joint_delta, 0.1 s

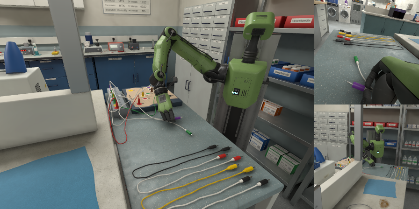R joints -26 132 114 23 132, 470 -232 4, -16 33 -93, 89 45 1, 0, tips 17 37 106, 20 53 108, 6 44 69, -10 40 61. Torso joints 463. Base. Camera 1058 35 411, -76 -47 -45, -52 85 1

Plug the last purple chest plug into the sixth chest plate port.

R528498471571467500t501506497i500494496m500500497r500501497 B500500500
